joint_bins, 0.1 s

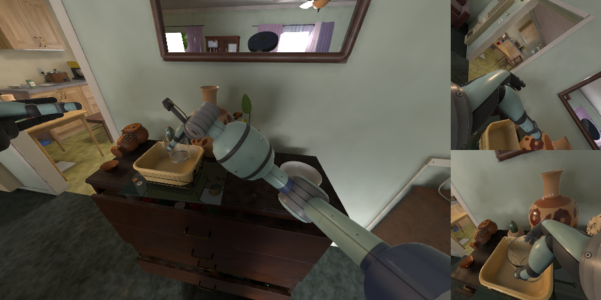R joints 64 5 -49 100 25 -87 95, 609 110 199, 21 66 -72, 95 -30 -1, 70, tips 14 5 124, 21 89 126, 4 91 125, -13 87 121. L joints 30 56 6 146 31 -81 135, 495 301 364, 82 -57 -3, -56 -82 8, 96, tips 15 12 123, 21 -106 124, 4 -106 125, -13 -107 122. Torso joints 452. Camera 139 -10 458, 83 -9 -54, -11 -99 0

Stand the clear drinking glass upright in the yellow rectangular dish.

136 121 122 109 130 138 130 146 128 128 128 128 128 128 128 128 128 128 128 128 128 128 128 128 128 128 128 255 128 128 128 128 128 128 128 128 128 128 128 128 128
